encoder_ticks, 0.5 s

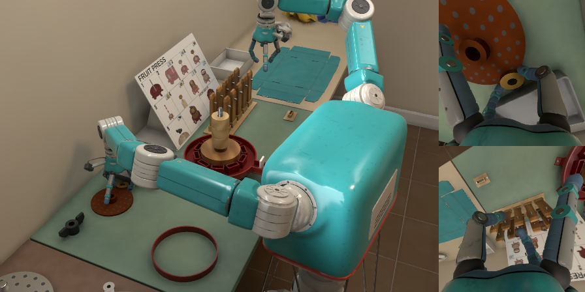R joints 135 81 -112 93 122 -95 -1, 450 -367 1060, 0 -1 -100, 84 55 0, 32, tips 0 -23 123, 92 0 112, 0 23 123, -96 0 108. L joints 95 31 -96 44 -70 78 49, 633 198 795, 0 0 -100, 94 33 0, 37, tips 0 21 123, 98 0 107, 0 -29 125, -102 0 103. Torso joints 316. Base. Camera -257 950 1760, 45 -67 -59, -83 -56 0
3583,2968,779,3109,3437,965,2038,32,0,-23,123,92,0,112,0,23,123,-96,0,108,3132,2398,954,2544,1247,2931,2603,37,0,21,123,98,0,107,0,-29,125,-102,0,103,316,0,0,2048

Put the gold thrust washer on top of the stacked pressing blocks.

3501,2877,848,3106,3389,996,1456,32,0,-23,123,96,0,108,0,23,124,-96,0,108,3132,2399,954,2545,1246,2930,2603,21,0,15,123,98,0,106,0,-24,125,-101,0,104,315,0,0,2048
